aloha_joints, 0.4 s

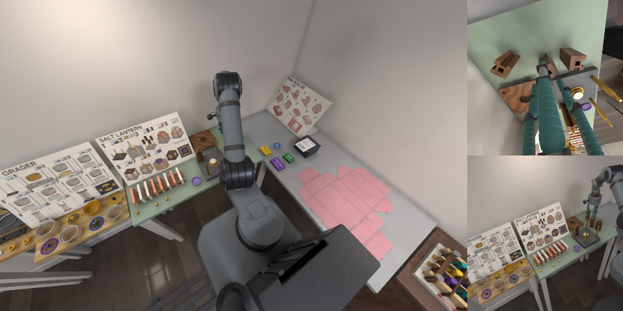R joints 4 19 50 82 -15 55 25, 619 -192 121, 0 0 -100, -89 -45 0, 56. Torso joints 875. Base. Camera 2 130 839, 50 -31 -81, -52 -85 0
[0.078, 0.340, 0.880, 1.433, -0.259, 0.960, 0.435, 0.44, 0.875, 0.000, 0.000, 0.000]

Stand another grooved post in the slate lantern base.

[0.069, 0.351, 0.944, 1.440, -0.235, 0.876, 0.458, 0.43, 0.875, 0.000, 0.000, 0.000]
